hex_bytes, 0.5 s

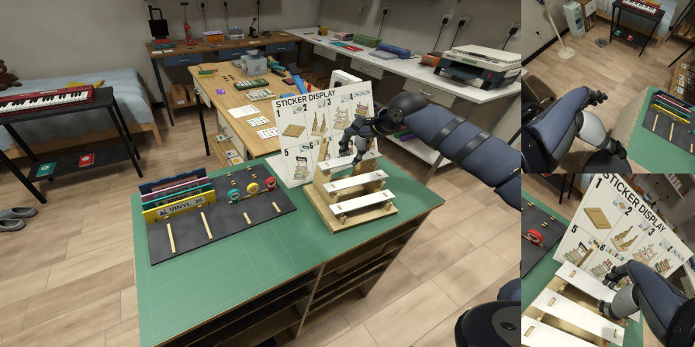R 271 421 554, 1 100 -3, -31 3 95, 29, tips 16 24 124, 24 68 125, 6 69 125, -10 43 56, -22 42 51. L -423 211 110, 47 78 43, 88 -36 -31, 96, tips 15 12 123, 21 -106 124, 4 -106 125, -13 -107 122, -28 -104 102. Base. Head -20 41. Camera 573, 0 66 75, 100 0 0

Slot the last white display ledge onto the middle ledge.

7FF80083781E80A804A8C7ED72982B81086D8167FC866824800800800800800800800800800800800800000800800800800800800800800800800800800800800800800800800800800
